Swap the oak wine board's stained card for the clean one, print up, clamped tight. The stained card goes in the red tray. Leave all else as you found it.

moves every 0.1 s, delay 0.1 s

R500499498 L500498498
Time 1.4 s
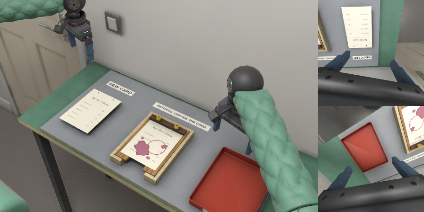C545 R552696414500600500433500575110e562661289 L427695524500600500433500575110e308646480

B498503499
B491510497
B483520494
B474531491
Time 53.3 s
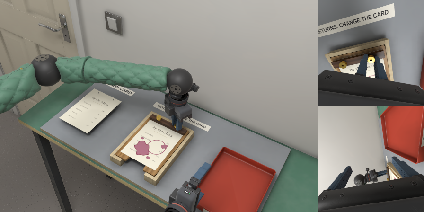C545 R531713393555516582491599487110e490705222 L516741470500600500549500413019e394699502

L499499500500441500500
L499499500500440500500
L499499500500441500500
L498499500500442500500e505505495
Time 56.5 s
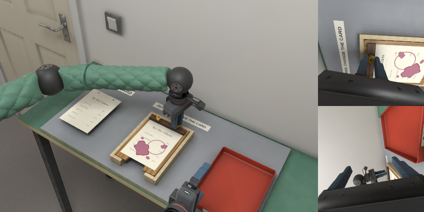C545 R531713393555516582491599487110e490704222 L516739470500600500431500428019e396708500

L499489501
L502490505
L508493515
L515497526
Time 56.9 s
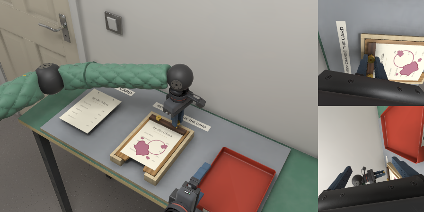C545 R531713393555516582491599487110e490704222 L517736471500600500430500428019e396707500

L521499534
L522501535
L515507525
L507513514e511503489
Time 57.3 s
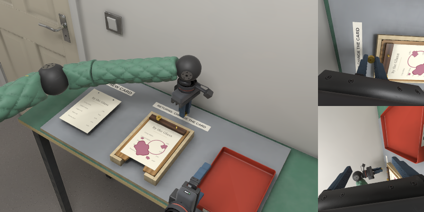C545 R531713393555516582491599487110e490705222 L524736481499600499431499428019e401704496

L501522506e506508493
L499527503
L498530500
L499527500
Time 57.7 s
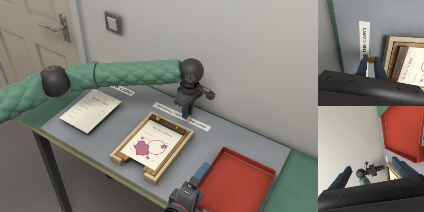C545 R531713393555516582491599487110e490704222 L527744486500600500431500428019e401706495

L499517500
L498509499500500499515
hold
L498499500
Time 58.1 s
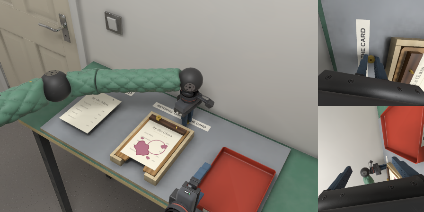C545 R532713393555516582491599487110e490705222 L528753486500600500431500428019e401711495

hold
hold
hold
L499493500
L499486500
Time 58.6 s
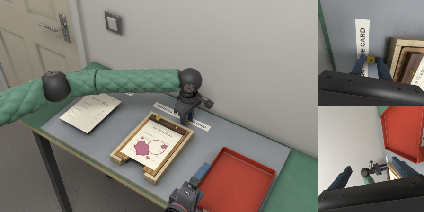C545 R531713393555516582491599487110e490705222 L527754486500600500431500428034e401712495

L498472500500501500500
L497462500500504500500e509480494
L496458499500518500500
L492463499500533500500
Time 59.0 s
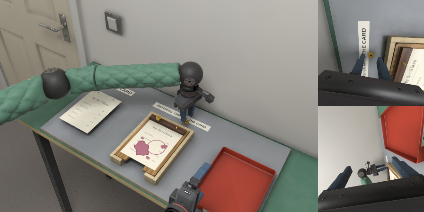C545 R531713393555516582491599487110e490705222 L527746486500600500430500429034e401707495

L481477496500547500500
L469490495500554500500e484500515
L459497493500558500500e474503522
L456498492500558500500e472504522
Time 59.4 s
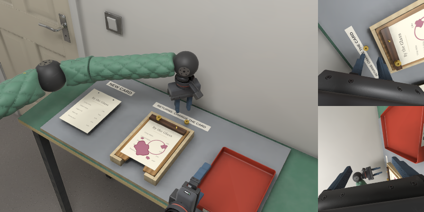C545 R531713393555516582491599487110e490705222 L523734485500600500404500472034e396702501

L456499490500559501500e474506519
L460498491500560501500e477503516
L471499494499558501500e485502510
L482499496499559501500e494501504
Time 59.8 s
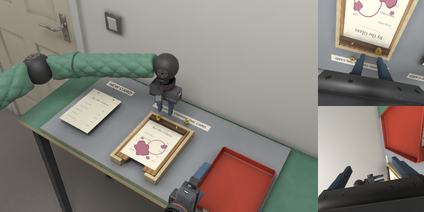C545 R531713393555516582491599487110e490705222 L504734482500600501420500560034e383703511

L492499498500559501500e501501499
L497499499500558500500e503498498
L498499500500559500500
L498498500500560500500
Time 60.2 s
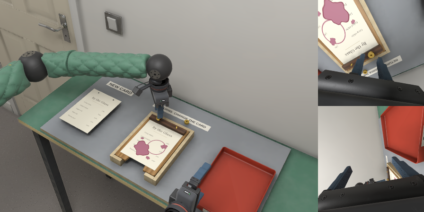C545 R531713393555516582491599487110e490704222 L500734481500600500490500599034e379702513

L498499500500559500500
L499499500500558500500e505497497
L499499501500559500500
L499498501500558500500
